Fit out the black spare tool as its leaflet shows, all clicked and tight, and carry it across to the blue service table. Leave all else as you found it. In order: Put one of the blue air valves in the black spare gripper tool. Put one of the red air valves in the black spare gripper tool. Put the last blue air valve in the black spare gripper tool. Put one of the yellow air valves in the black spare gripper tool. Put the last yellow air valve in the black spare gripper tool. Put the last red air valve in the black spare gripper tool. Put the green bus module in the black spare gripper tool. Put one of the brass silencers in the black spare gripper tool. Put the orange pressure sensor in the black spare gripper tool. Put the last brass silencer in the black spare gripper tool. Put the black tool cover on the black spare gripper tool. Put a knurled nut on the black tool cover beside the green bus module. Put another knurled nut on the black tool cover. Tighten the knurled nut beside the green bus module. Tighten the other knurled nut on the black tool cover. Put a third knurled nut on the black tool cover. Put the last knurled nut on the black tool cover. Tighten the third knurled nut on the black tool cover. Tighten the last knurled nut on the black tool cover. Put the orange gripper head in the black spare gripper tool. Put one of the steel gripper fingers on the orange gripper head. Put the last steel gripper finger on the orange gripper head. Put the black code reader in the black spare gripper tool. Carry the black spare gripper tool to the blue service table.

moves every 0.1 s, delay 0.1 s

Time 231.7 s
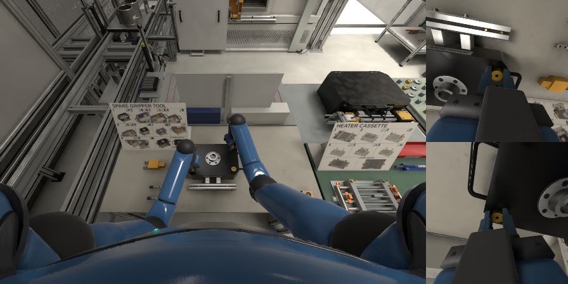C559 R530701366500600500411499454025e546639288 L475701332500600500400500504025e451650256 E500558

hold
R500499500500501500515 L499500499500500500515
hold
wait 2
L500499500
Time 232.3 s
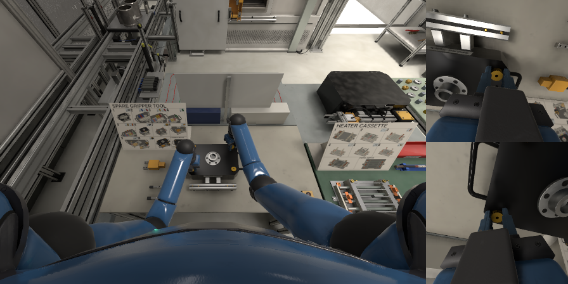C559 R530701366500600500411499454025e546639288 L474702332500600500400500504033e451650256 E500558

R500500499
hold
hold
hold
hold
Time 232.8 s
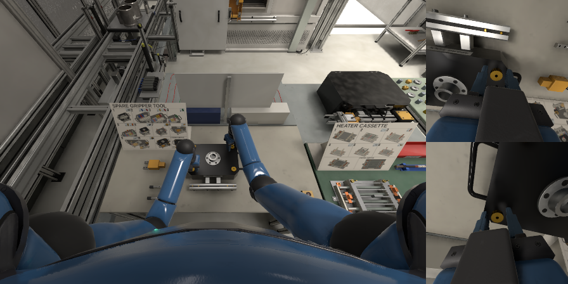C559 R530701366500600500411499455040e546639288 L475701332500600500400500504040e451650256 E500558

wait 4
R499489500 L498488500500498500500
R501478499500498500500 L494477501500495500534
R507477494500492500500 L483472504500487500500
R516482488500484500500 L471473508500478501500
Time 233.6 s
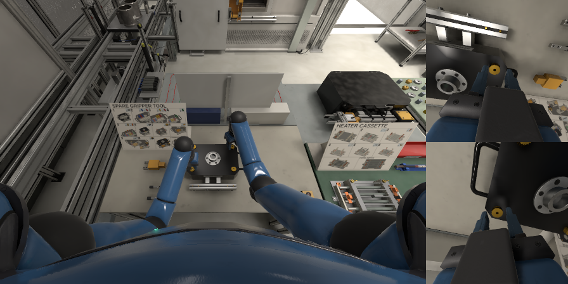C559 R530695366499600500412500452040e546639288 L472695333500600500400500498040e451650257 E500558

R528490481500471500500 L456482512500467501500
R537498474500461500500 L446493514500458500500
R542502471500456500500 L441499515500454500500
R543502470500455499500 L441501515500454501500
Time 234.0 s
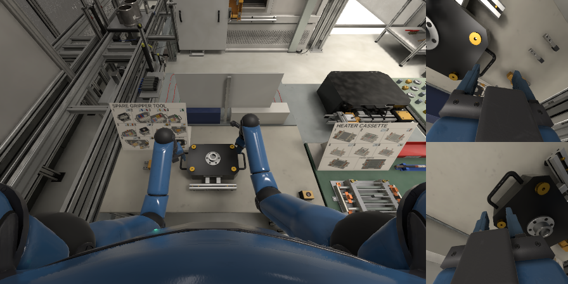C559 R546692355499600500451500413040e553645276 L449689339501600500421501439074e448649262 E500558

R542502470500455499500 L441506515500454501500
R542503470499455500500 L442512515500456500500
R543503471499454500500 L448521514500461500500
R542502471500454499500 L457529512500467501500
